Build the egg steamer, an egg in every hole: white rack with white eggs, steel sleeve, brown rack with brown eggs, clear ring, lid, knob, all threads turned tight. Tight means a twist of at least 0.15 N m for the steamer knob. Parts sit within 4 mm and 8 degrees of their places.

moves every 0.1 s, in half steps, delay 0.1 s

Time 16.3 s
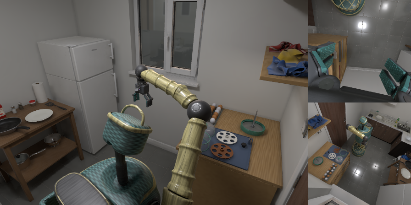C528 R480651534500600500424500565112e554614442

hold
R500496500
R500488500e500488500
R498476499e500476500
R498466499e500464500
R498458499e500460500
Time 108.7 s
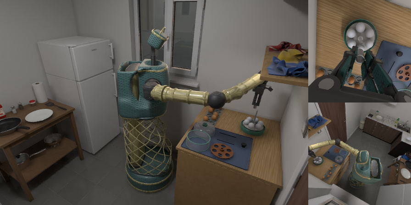C528 R707673578499600500448500414021e603638521

R528510488
R517516493
R507524497
R500534500
R499544502
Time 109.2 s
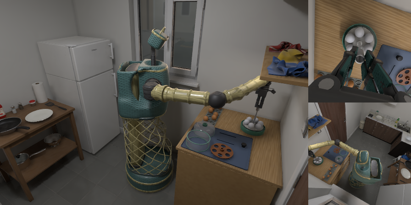C528 R710679576500600500448500414021e604640523

R499552502
R499554502
R499544502
R500536500
R499536502
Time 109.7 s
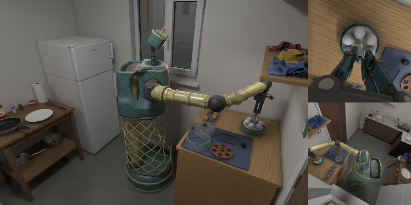C528 R710692576500600500448500414021e604646522

R499542502
R500548500
R500552500
R499548502
R499540502
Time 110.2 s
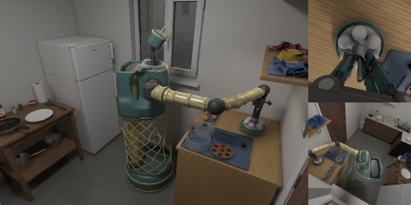C528 R710705576499600500448500414021e604652521

R499526502
R499516502
R499508502
hold
hold
R499502502500500500511
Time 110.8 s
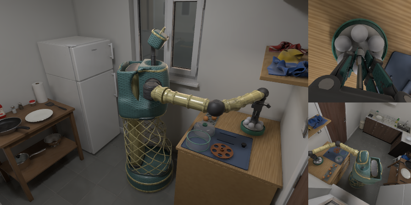C528 R710709576500600500448500415021e604654521

hold
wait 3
R500500500
hold
hold
R500486500
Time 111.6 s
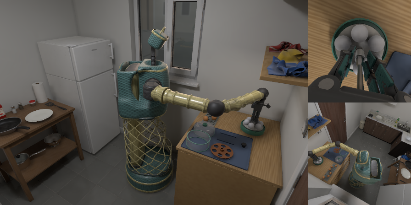C528 R710709576500600500448500414032e604654521

R500468500
R500438500
R499412502
R499388502
R493382495499504502500e498446506
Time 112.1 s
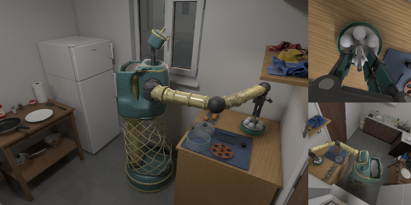C528 R710687576500600500448500415032e603644521

R468402475500516500500e479460474
R441438452500530500500e456480438
R419488431500540500500e437500412
R411532425502546501500
R408554426500548503500
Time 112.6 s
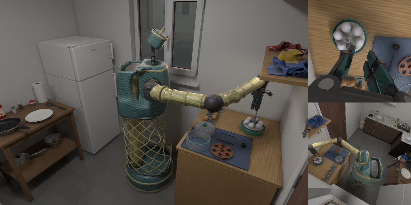C528 R694679563501600500426501432032e590640505

R405556426500548503500
R405554426502548501500
R403554425502548501500e407530420
R406556425500548503500e407534428
R408556426500546503500
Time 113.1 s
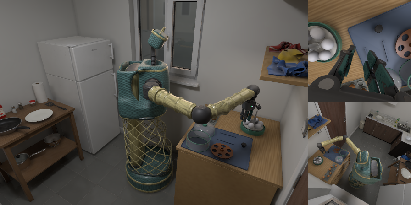C528 R669693544500600500404500470032e566648483

R407554428499546502500
R404554428499548502516
R407552428502548501500
R408554426502546501500e393524455
R408552426499546502500
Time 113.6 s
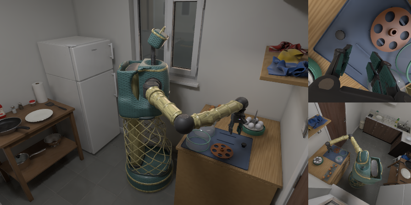C528 R644708524500600500401500514048e537653468

R410550430499544502500
R419544438500542500500
R429538448502536501500
R450526463500524503500
R470516477499514502500
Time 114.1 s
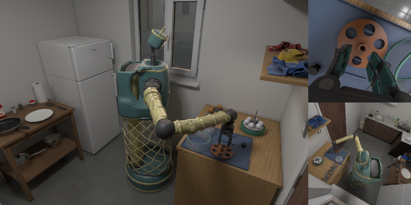C528 R623719508500600501412500547048e513655462

R487508491
R497502498500502500500
hold
hold
hold
hold
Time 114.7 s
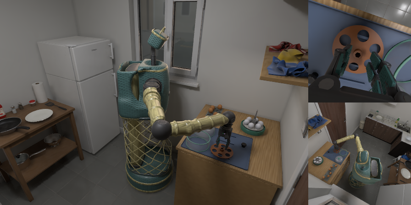C528 R622721507500600500413500550048e510655462

R500498503
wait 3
R505506503e509490501
R507518505e510496502
R507532505500502500500
R502540501
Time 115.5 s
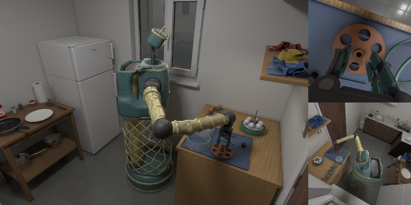C528 R623725508500600500414500550048e512655462

R500530500
R499520502
hold
hold
hold
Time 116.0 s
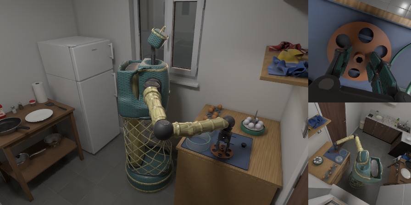C528 R623729507500600500414500551048e513656462

hold
R500500503500500500472
hold
hold
hold
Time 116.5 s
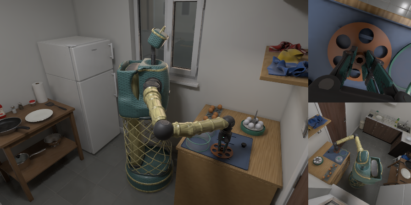C528 R623730507500600500414500551023e513656462

hold
R499498502500500500496
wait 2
R502486501
R505470506500498500500
R525458527500492500500
R549452552499486502500
